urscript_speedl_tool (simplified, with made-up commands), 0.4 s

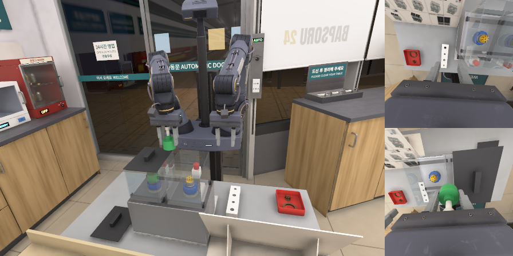R -114 343 737, 0 100 0, -97 0 26, 47. L 103 363 739, -1 100 0, -97 -1 26, 44. Base. Camera 1460, -3 37 93, 100 7 0

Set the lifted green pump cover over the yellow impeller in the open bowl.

right: speedl(in_tool([0.011, -0.129, 0.101, 0.00, 0.00, 0.00]), a=5)
right: rq_move(180)
left: speedl(in_tool([-0.079, -0.163, -0.011, 0.00, -0.01, 0.01]), a=5)
left: rq_move(154)
set_base([0.000, 0.000, 0.000])
